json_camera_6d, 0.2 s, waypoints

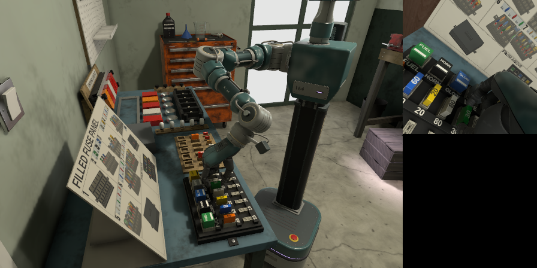R 43 142 738, -1 86 51, -98 10 -19, 16, tips 16 26 123, 16 70 125, 7 45 63, -10 43 56, -22 42 51. Camera 556, 0 -86 -51
{"arm": {"position": [0.043, 0.142, 0.738], "rotation": [0.215, 0.503, -0.837, -0.977, 0.099, -0.191], "gripper": 0.016, "thumb": [0.016, 0.026, 0.123], "index": [0.016, 0.070, 0.125], "middle": [0.007, 0.045, 0.063], "ring": [-0.010, 0.043, 0.056], "little": [-0.022, 0.042, 0.051]}}

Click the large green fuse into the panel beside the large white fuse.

{"arm": {"position": [0.043, 0.133, 0.734], "rotation": [0.214, 0.503, -0.838, -0.977, 0.099, -0.191], "gripper": 0.020, "thumb": [0.016, 0.023, 0.123], "index": [0.016, 0.072, 0.126], "middle": [0.007, 0.045, 0.063], "ring": [-0.010, 0.043, 0.056], "little": [-0.022, 0.042, 0.051]}}
